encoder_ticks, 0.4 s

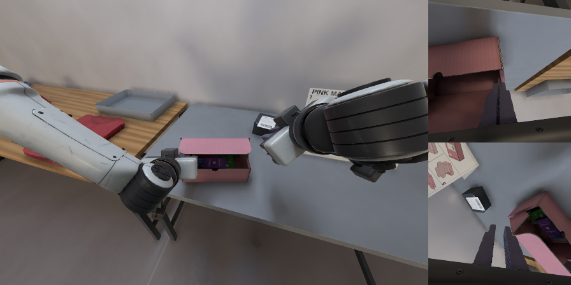R joints 145 37 -125 139 -112 68 65, 467 -155 1000, 77 -3 -64, -39 77 -51, 18. L joints 123 19 -133 134 -142 74 132, 498 105 888, 83 0 -56, -1 100 -1, 2. Torso joints 258. Base. Head 0 40. Camera 155 0 1237, 77 0 -64, 0 -100 0
3702,2467,629,3628,778,2826,2792,18,3452,2264,537,3572,433,2895,3548,2,258,0,0,2048,2047,2504

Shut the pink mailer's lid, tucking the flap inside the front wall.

3736,2447,679,3578,860,2843,2444,58,3451,2264,536,3573,429,2897,3551,0,258,0,0,2048,2046,2504
